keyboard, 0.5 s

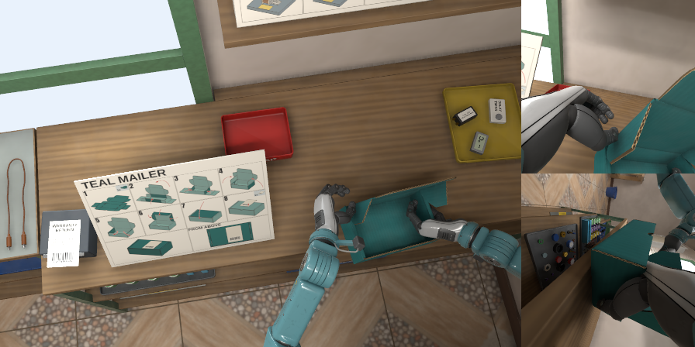R 402 1368 354, -22 53 82, -98 -9 -20, 4, tips 17 38 123, 19 56 123, 5 57 123. L 203 1246 335, 68 61 41, 51 1 -86, 19, tips 15 -36 121, 21 -69 124, 4 -71 125. Base. Camera 2196, 0 95 31, 100 0 0

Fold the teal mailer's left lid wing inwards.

R> x4 L> d10 w9 k1 e5 j2 x19 thumb 0 -9 -1 index 0 9 -1 middle 0 8 -1
